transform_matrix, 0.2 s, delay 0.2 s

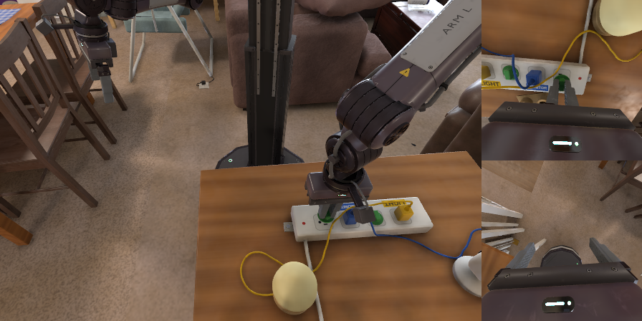R 327 -351 985, 19 -17 -97, -64 -77 0, 110. L 468 249 843, 0 0 -100, 33 -95 0, 11. Base. Camera 798 171 1382, -61 -21 -77, -27 96 -5
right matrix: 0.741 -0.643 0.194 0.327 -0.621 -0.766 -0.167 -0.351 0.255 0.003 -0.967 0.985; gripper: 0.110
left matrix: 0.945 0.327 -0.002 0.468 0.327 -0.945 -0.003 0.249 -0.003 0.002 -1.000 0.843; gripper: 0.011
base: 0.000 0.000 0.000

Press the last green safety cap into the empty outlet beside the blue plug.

right matrix: 0.741 -0.643 0.193 0.327 -0.621 -0.766 -0.167 -0.351 0.255 0.004 -0.967 0.985
left matrix: 0.945 0.327 -0.001 0.468 0.327 -0.945 -0.003 0.249 -0.002 0.003 -1.000 0.838; gripper: 0.000
